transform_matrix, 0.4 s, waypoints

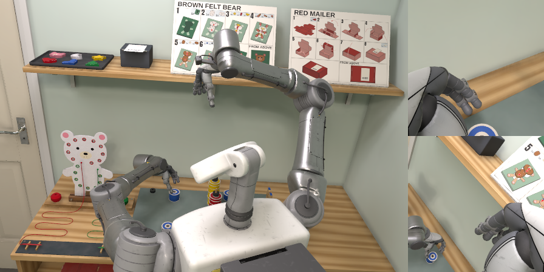R 533 -91 632, 0 0 -100, 100 0 0, 104, tips 9 -10 133, 25 112 135, 7 113 135, -11 113 131. L 783 -78 90, -24 -41 -88, -86 52 -1, 63, tips 12 -11 134, 26 -90 135, 7 -90 135, -11 -44 71. Base. Camera -502 352 1058, 81 -36 -46, -37 -93 7
right matrix: 0.000 1.000 -0.002 0.533 1.000 0.000 -0.001 -0.091 -0.001 -0.002 -1.000 0.632; gripper: 0.104; thumb: 0.009 -0.010 0.133; index: 0.025 0.112 0.135; middle: 0.007 0.113 0.135; ring: -0.011 0.113 0.131
left matrix: -0.458 -0.856 -0.241 0.783 -0.752 0.518 -0.407 -0.078 0.473 -0.006 -0.881 0.090; gripper: 0.063; thumb: 0.012 -0.011 0.134; index: 0.026 -0.090 0.135; middle: 0.007 -0.090 0.135; ring: -0.011 -0.044 0.071
base: 0.000 0.000 0.000

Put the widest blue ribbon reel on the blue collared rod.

right matrix: 0.000 1.000 -0.002 0.533 1.000 0.000 0.000 -0.092 0.000 -0.002 -1.000 0.632
left matrix: -0.459 -0.856 -0.240 0.783 -0.753 0.518 -0.407 -0.080 0.472 -0.006 -0.881 0.049; index: 0.026 -0.091 0.135; middle: 0.007 -0.091 0.135
